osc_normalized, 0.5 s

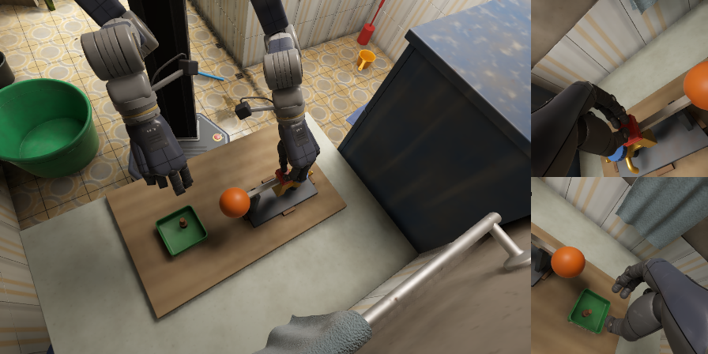R 528 71 249, 0 0 -100, 91 42 0, 34, tips 15 22 125, 24 72 125, 6 71 126, -10 40 66, -21 39 59. L 495 318 184, 2 0 -100, -91 -42 -2, 3, tips 15 -39 123, 23 -57 124, 6 -58 124, -10 -40 66, -21 -39 60. Base. Camera 805 140 783, -44 18 -88, 11 98 15

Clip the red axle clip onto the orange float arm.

[0.005, 0.006, -0.003, -0.003, 0.005, 0.000, 0.29, 0.000, 0.000, 0.000, 0.000, 0.000, 0.000, 0.000, 0.000, 0.000, 0.000, 0.000, 0.000, 0.000, 0.000, 0.000, 0.002, 0.001, 0.128, -0.002, 0.004, 0.000, 0.80, -0.003, 0.018, 0.008, 0.003, -0.011, 0.004, -0.002, -0.016, 0.009, 0.000, 0.000, 0.004, -0.002, 0.000, 0.004, 0.000, 0.000, 0.000]
